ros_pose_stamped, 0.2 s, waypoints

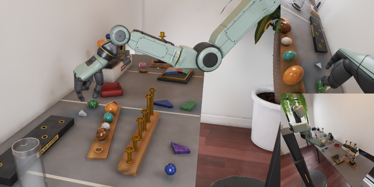R 769 199 65, 14 -18 -97, 78 62 0, 16, tips 19 31 149, 20 81 150, 8 53 89, -13 48 80. Base. Camera 431 1057 452, 14 -91 -38, -99 -16 0
pose: {position: {x: 0.7688, y: 0.1994, z: 0.0654}, orientation: {x: 0.432, y: 0.894, z: -0.051, w: 0.104}}
gripper: {position: 0.0162}
thumb: {thumb_x: 0.0195, thumb_y: 0.0313, thumb_z: 0.1489}
index: {index_x: 0.0201, index_y: 0.0806, index_z: 0.1503}
middle: {middle_x: 0.0083, middle_y: 0.0526, middle_z: 0.0893}
ring: {ring_x: -0.0134, ring_y: 0.0483, ring_z: 0.0802}
base: {forward: 0.0000, left: 0.0000, turn_left: 0.000}

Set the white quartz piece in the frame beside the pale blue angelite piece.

pose: {position: {x: 0.7857, y: 0.2264, z: 0.0533}, orientation: {x: 0.381, y: 0.915, z: -0.045, w: 0.122}}
gripper: {position: 0.0161}
thumb: {thumb_x: 0.0193, thumb_y: 0.0306, thumb_z: 0.1488}
index: {index_x: 0.0200, index_y: 0.0805, index_z: 0.1503}
middle: {middle_x: 0.0083, middle_y: 0.0527, middle_z: 0.0894}
ring: {ring_x: -0.0134, ring_y: 0.0485, ring_z: 0.0806}
base: {forward: 0.0001, left: 0.0000, turn_left: 0.000}
